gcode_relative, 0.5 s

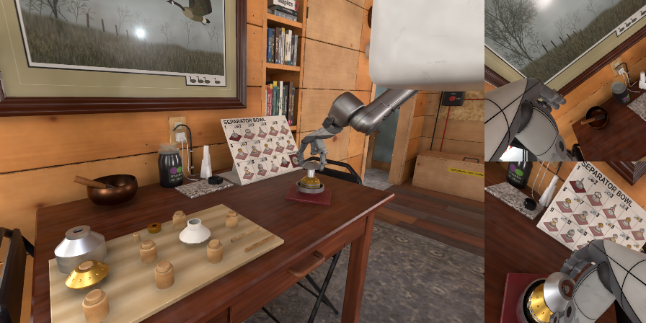R 526 -397 120, -1 0 -100, 100 -6 -1, 63, tips 12 10 134, 26 89 136, 7 91 135, -11 47 60. L 647 191 603, 0 0 -100, -100 0 0, 104, tips 9 10 133, 25 -112 135, 7 -113 135, -11 -113 131. Camera 25 315 351, 76 -60 -25, -62 -79 0

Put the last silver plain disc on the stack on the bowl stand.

T1 G91 G1 X-0.6 Y0.7 Z-32.0 A0.0 B0.0 C0.0 S48.6
T2 G91 G1 X0.0 Y-0.1 Z0.0
